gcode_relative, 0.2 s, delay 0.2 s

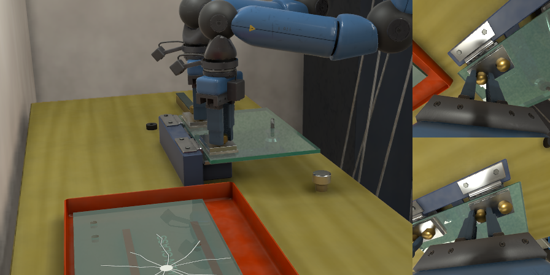R 461 -69 88, 0 0 -100, -20 -98 0, 25. L 461 121 88, 0 -1 -100, -72 -69 0, 25. Base. Camera 747 1277 454, -21 -93 -30, -97 23 -3

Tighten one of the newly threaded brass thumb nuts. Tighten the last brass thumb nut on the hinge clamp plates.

T1 G91 G1 X0.0 Y0.0 Z0.0 A0.0 B0.0 C-23.8 S13.0
T2 G91 G1 X0.0 Y0.0 Z0.0 A0.2 B0.0 C-23.8 S12.7
